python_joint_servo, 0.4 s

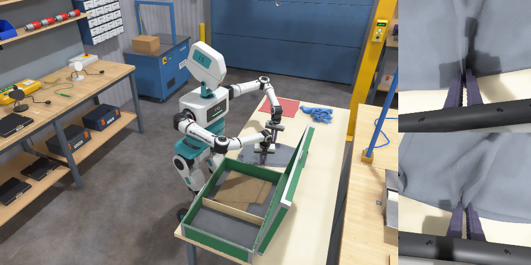R joints 82 1 -92 68 -88 80 -57, 468 77 16, -9 15 -98, 84 55 0, 8. L joints 94 70 -108 113 -90 69 -34, 415 305 19, 5 -14 -99, -97 -24 -2, 8. Torso joints 316. Base. Camera 1176 -1301 1319, -56 60 -57, 75 66 -4
right.servo_j([1.432, 0.025, -1.597, 1.188, -1.540, 1.390, -1.001])
right.gripper.move(0.008)
left.servo_j([1.647, 1.220, -1.878, 1.967, -1.567, 1.209, -0.599])
left.gripper.move(0.008)
torso.move(0.316)
base.move(0.000, 0.000, 0.000)

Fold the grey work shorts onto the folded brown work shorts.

right.servo_j([1.473, 0.035, -1.579, 1.222, -1.528, 1.416, -0.887])
right.gripper.move(0.003)
left.servo_j([1.682, 1.220, -1.848, 1.965, -1.519, 1.279, -0.604])
left.gripper.move(0.005)
